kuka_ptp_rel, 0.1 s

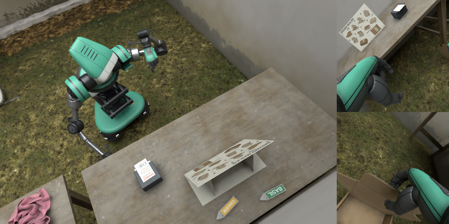R joints 43 38 -33 66 87 -53 -85, 526 -261 286, -2 1 -100, 33 94 0, 33, tips 15 23 124, 24 71 126, 6 70 125, -10 40 66, -22 39 60. L joints 110 60 -20 118 95 -115 28, 474 251 958, 0 0 -100, -91 42 0, 36, tips 15 -12 124, 15 -82 126, 7 -44 74, -10 -41 66, -21 -39 60. Torso joints 10. Base. Camera 1425 -276 2049, -46 28 -84, 67 73 -13

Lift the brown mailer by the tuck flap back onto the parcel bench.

R: GRIP(23.8)
R: SET_thumb({thumb_x 0.0, thumb_y 2.3, thumb_z -0.1})
R: SET_index({index_x 0.0, index_y -2.1, index_z 0.3})
R: SET_middle({middle_x 0.0, middle_y -1.1, middle_z 0.3})
L: GRIP(36.0)
